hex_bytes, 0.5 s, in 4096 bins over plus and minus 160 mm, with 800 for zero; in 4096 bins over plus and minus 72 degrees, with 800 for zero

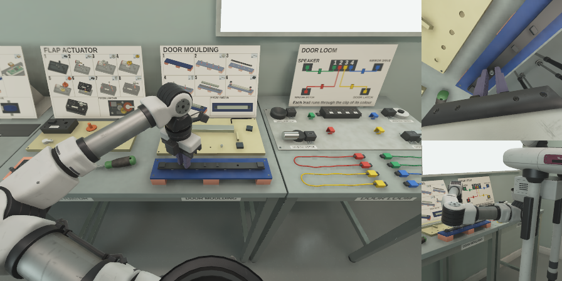R -84 457 375, 0 100 0, 82 0 -57, 16. Base. Head 0 44. Camera 509, 0 69 72, 100 0 0

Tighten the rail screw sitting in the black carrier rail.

8018018008087FB2C8DBA800800800800800
